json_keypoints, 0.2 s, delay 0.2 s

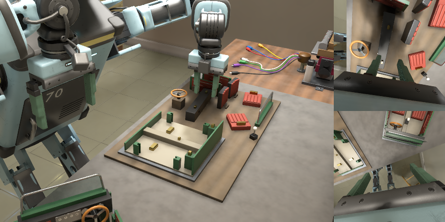R 389 -188 237, 0 0 -100, 0 -100 0, 110. L 409 307 92, 0 0 -100, 97 24 0, 46. Base. Camera 925 -559 609, -52 68 -51, 78 62 2
{"right": {"points": [389.3, -188.0, 357.3, 389.3, -122.9, 237.3, 389.2, -252.9, 237.3]}, "left": {"points": [409.6, 307.9, 211.7, 441.0, 315.4, 91.5, 377.4, 299.6, 91.8]}, "base": [0.0, 0.0, 0.000]}

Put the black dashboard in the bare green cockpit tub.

{"right": {"points": [389.3, -187.9, 357.3, 389.3, -122.9, 237.3, 389.2, -252.9, 237.3]}, "left": {"points": [389.9, 326.9, 220.4, 422.1, 335.4, 100.5, 358.6, 319.0, 100.3]}}
